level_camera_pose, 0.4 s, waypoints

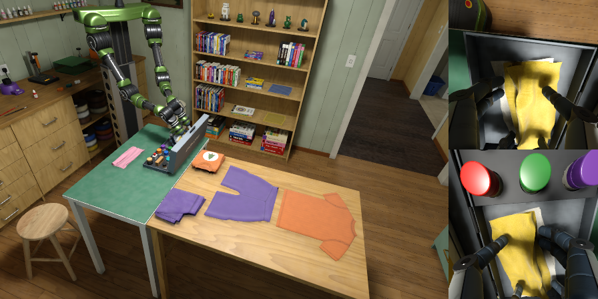R -252 1061 1506, 3 100 -1, -94 3 33, 49, tips 0 -33 145, 12 33 146, -12 33 146. L -228 1062 1632, 0 100 0, 94 0 -33, 61, tips 0 40 146, 12 -38 146, -12 -39 147. Base. Camera 1895, 3 58 81, 100 -6 0
R437765626503600499406503533049t500500500i500500500m500500500 L443765658500600500594500467061t500500500i500500500m500500500 B500500500

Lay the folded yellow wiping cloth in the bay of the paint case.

R436765623511599497406512531043t500501500i500497500m500497500 L443765658500600500594500467062
